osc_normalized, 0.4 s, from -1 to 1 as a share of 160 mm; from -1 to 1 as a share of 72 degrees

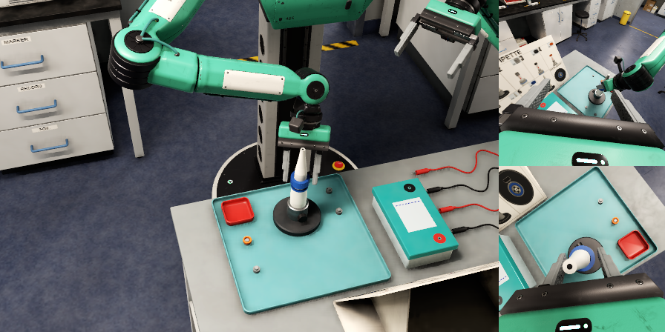R 538 -144 152, 44 -16 -88, -35 -94 -1, 55. L 513 107 422, 54 -68 -49, -79 -61 -3, 110. Camera 1448 -444 1191, -67 14 -73, 20 98 0

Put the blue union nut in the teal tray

[-0.001, 0.003, 0.002, 0.003, 0.002, -0.552, 0.01, 0.000, 0.003, 0.000, 0.000, 0.000, 0.000, -1.00]
